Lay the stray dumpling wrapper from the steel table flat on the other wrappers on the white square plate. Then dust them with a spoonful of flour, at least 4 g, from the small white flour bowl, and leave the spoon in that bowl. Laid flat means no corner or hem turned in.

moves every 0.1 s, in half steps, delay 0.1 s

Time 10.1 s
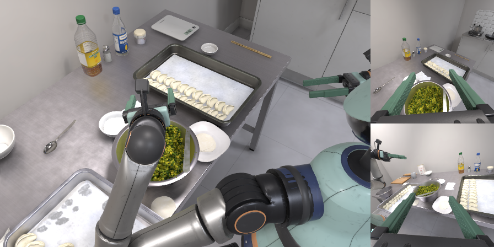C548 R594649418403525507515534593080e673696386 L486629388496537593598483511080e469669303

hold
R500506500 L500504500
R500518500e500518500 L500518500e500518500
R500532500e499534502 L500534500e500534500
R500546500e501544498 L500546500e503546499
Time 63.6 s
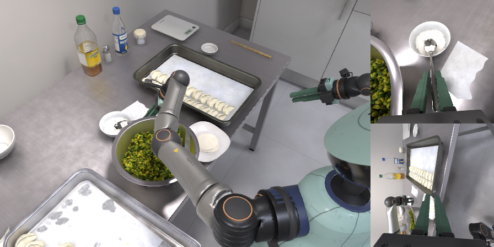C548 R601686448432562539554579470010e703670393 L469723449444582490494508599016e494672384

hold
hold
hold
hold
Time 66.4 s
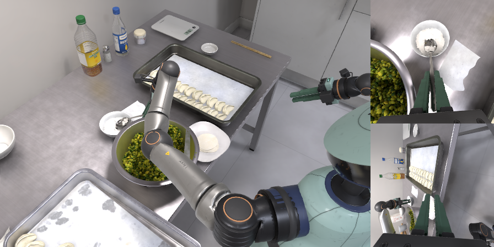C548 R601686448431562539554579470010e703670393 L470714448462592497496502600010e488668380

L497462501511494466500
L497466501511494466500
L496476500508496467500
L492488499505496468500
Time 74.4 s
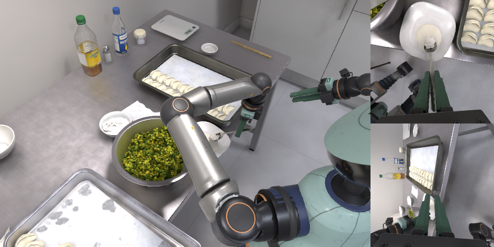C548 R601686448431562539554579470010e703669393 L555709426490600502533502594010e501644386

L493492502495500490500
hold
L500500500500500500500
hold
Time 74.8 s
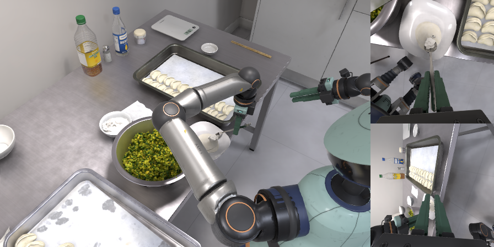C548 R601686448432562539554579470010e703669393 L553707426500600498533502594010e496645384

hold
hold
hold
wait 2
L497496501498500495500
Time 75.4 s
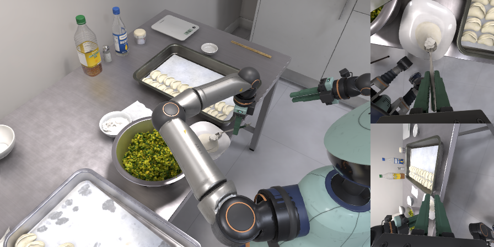C548 R601686448432562539554579470010e703669393 L553707426500600499533501594010e496645384

L492492504497500490500
L490490503496500488500
L490490503496500488500
L492492504496500488500
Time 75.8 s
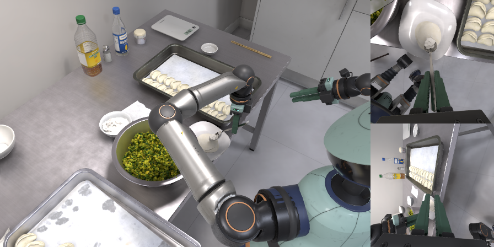C548 R601686447431562539554579470010e703669393 L552706427506600496533501594010e494646383

L490494503496500488500
L490492503496500488500
L490492503496500488500
L490492503498500489500
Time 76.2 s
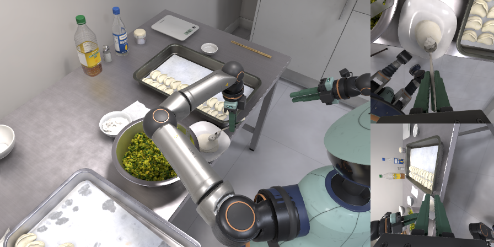C548 R601686448432562539554579470010e703669393 L550704427515599493533501594010e490648381

L490492503498500489500
L490492503495500490500
L492494504495500490500
L492494504496500488500
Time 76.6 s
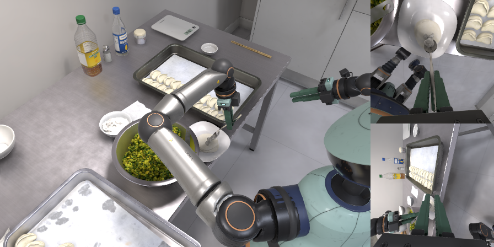C548 R601686447432562539554579470010e703669393 L548702428524597491533501594010e488650379

L490492503496500488500
L490492503496500488500
L490494503498500489500
L489494502498500489500
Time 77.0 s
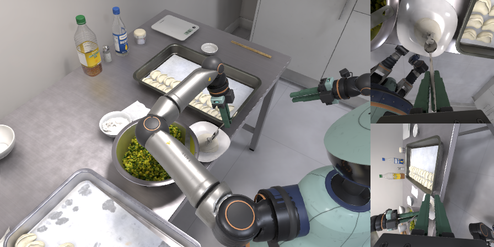C548 R601686448432562539554579470010e703669393 L546701429532594488533501594010e486652377

L490494503496500488500
L490494503496500488500
L490496505496500488500
L489496502496500488500
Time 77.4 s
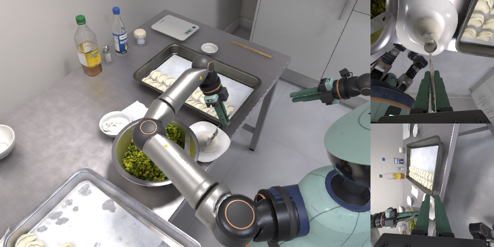C548 R601686448432562539554579470010e703669393 L543699429541590486533500594010e484654376

L490496503497500490500
L495496502498500495500
hold
L500500500
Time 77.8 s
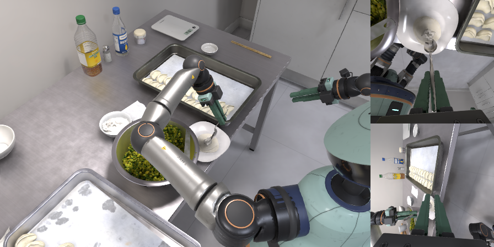C548 R601686447432562539554579470010e703669393 L541699430547587484533500594010e483655375

hold
hold
hold
hold
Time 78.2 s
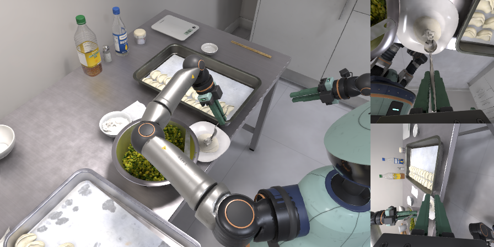C548 R601686448432562539554579470010e703669393 L541699430547587483533500594010e483655376

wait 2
L507490498
L513480500502498505500
L517478511505494517500
L518480521507490526500
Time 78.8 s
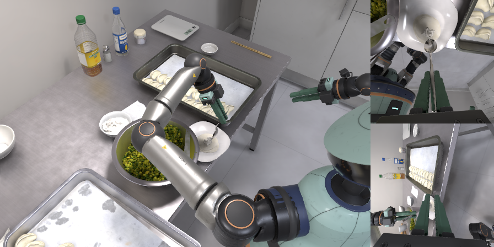C548 R601686448432562539554579470010e703669393 L543697430546587484533500594010e484654376

L517486530510488531500
L513490533509486533500
L510494536509486533500
L506496536509486533500
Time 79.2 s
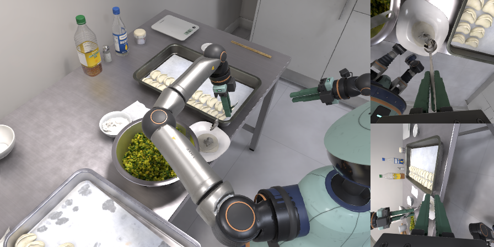C548 R601686447432562539554579470010e703669393 L546693436527596493524501597010e491646381

L496500539509486533500
L485504541509488533500
L463508542507488533500
L442512540505488532500
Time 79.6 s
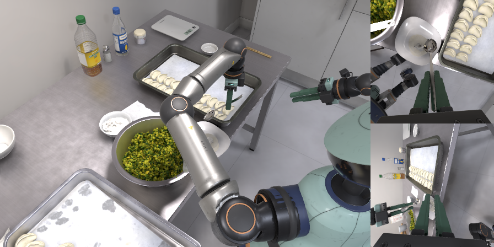C548 R601686448432562539554579470010e703669393 L545693444502600500515500599010e503641386

L426518539504488529500
L420520538502490529500
L416520537503490527500
L411520533503490527500
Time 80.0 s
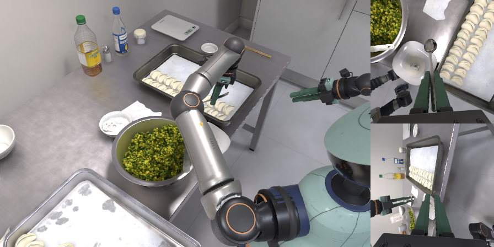C548 R601686447432562539554579470010e703669393 L530697453479598502506499600010e508641389

L407522525501490526500
L408522519500490523500
L405520510499490521500
L401520502497490518500
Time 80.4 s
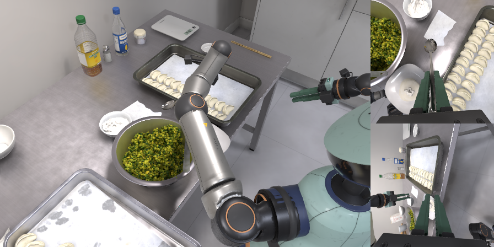C548 R601686448432562539554579470010e703669393 L510701458461592500498499600010e511645391

L402520494496490516500
L402520487496488516500
L404518484495488513500
L406518484496490511500
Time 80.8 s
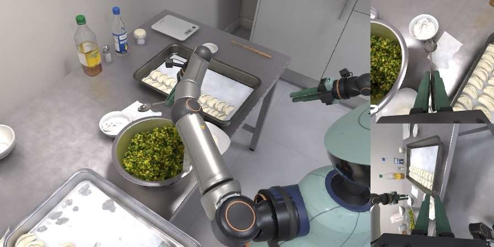C548 R601686448432562539554579470010e703669393 L489706457450587494490501599010e507649390

L416526484495494509500
L430530482495496507500
L449532483495498502500
L466530487496500499500
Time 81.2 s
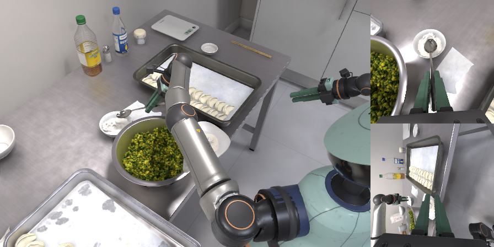C548 R601686448432562539554579470010e703669393 L470711453445583487484505599010e504654390

L486518493
hold
L500500500
hold
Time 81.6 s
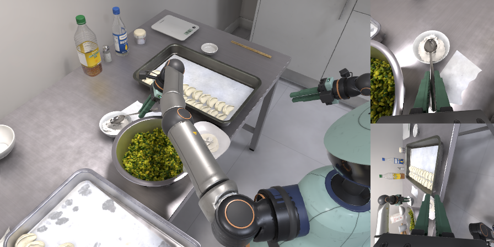C548 R601686448432562539554579470010e703669393 L466716451446583486484506599010e502656389

L500502500
L498510499498502499500
L496522500
L496526500498500499500
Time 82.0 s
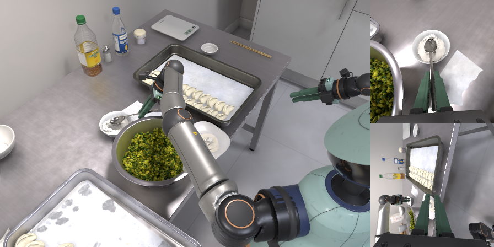C548 R601686447432562539554579470010e703669393 L465717451446583486485507599010e502657389

L497522501
L500518500
L500516500
hold
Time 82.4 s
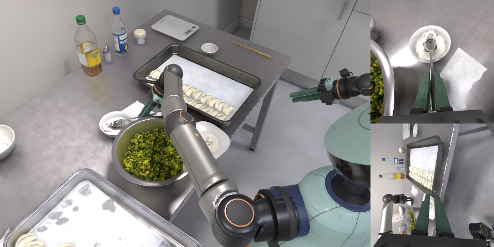C548 R601686448432562539554579470010e703669393 L465722451446583485485508599010e504660390

hold
L500500500
hold
hold
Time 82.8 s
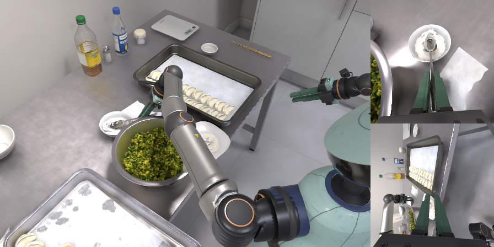C548 R601686448432562539554579470010e703669393 L465723451446583485485508599010e504661390

hold
hold
hold
L500500500500500500512
